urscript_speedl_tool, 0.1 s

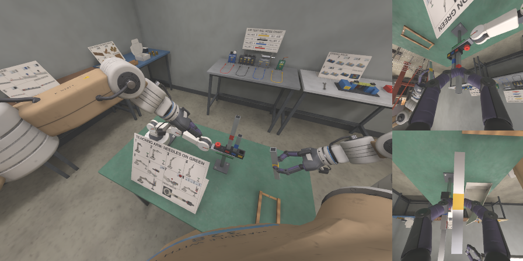R 336 492 281, -56 79 26, -43 0 -90, 13, tips 0 -14 145, 0 15 146. L 9 366 346, 55 80 22, -40 3 91, 0, tips 0 8 146, 0 -1 145. Base. Camera 762, 0 72 70, 100 0 0

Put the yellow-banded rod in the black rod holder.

speedl(in_tool([-0.212, -0.095, -0.005, -0.05, -1.07, 0.04]), a=5) # right
rq_move(255) # right
set_thumb([0.000, 0.000, 0.000]) # right
set_index([0.000, 0.000, 0.000]) # right
speedl(in_tool([0.000, 0.000, 0.000, 0.00, 0.00, 0.00]), a=5) # left
rq_move(255) # left
set_thumb([0.000, 0.000, 0.000]) # left
set_index([0.000, 0.000, 0.000]) # left
set_base([0.000, 0.000, 0.00])
